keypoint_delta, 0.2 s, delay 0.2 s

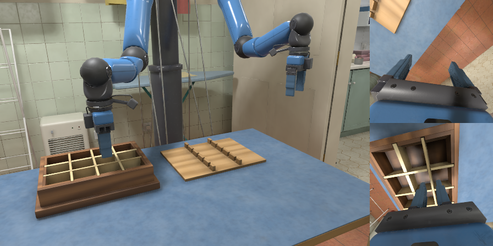R -234 322 741, 0 100 -1, 41 -1 -91, 26. L 392 216 1007, 0 100 0, 62 0 79, 94. Camera 1252, -1 31 95, 100 3 0

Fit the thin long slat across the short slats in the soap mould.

R500430500484500537517500463 L500500500
